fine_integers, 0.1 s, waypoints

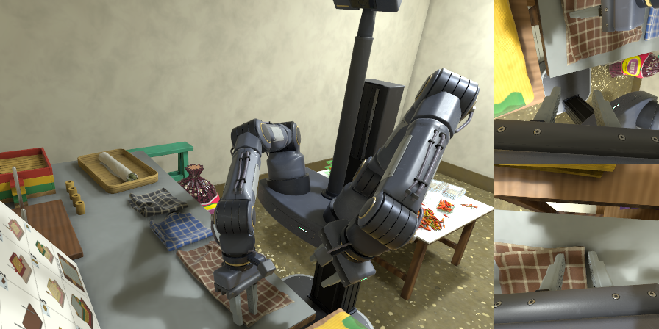R 537 244 803, -4 22 -97, 99 13 -1, 34. L 407 322 920, -9 -53 -85, -14 -83 53, 45. Base. Camera 904 676 1390, -57 -72 -39, -80 59 7
53743,24448,80307,-19466,-22246,-2081,3377,40739,32246,91977,25722,-2174,-600,4479,0,0,0

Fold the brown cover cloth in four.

53845,24564,79753,-19501,-22252,-2060,3377,40737,32236,91975,25728,-2143,-572,4479,-7,-28,-2
